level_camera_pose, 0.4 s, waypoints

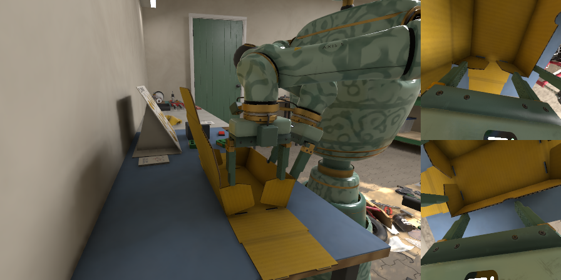R 183 213 496, -37 93 -8, -15 2 99, 100. L 96 189 397, 1 100 0, 98 -1 21, 99. Base. Camera 278, 0 27 96, 100 1 0
R546553374463593492485502599100 L524547349501600500598499521099 B500500500

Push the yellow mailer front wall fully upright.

R549553380463593492486503599100 L525551349500600500598500520064
